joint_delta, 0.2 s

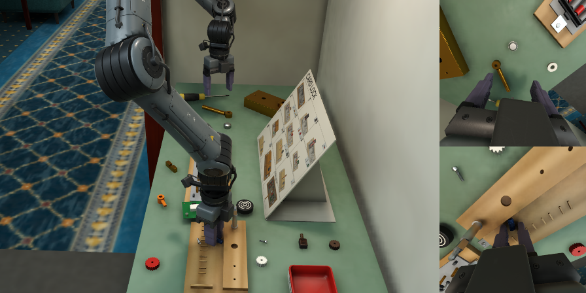R joints 4 54 -62 83 -30 -29 116, 215 -378 21, 0 0 -100, -47 -88 0, 22. L joints -10 46 -38 110 -56 -57 43, 210 246 132, 0 0 -100, -87 -50 0, 77. Torso joints 742. Base. Camera 230 -1237 849, -1 84 -54, 100 2 2

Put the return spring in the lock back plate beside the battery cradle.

R500500500500500500500487 B500500500
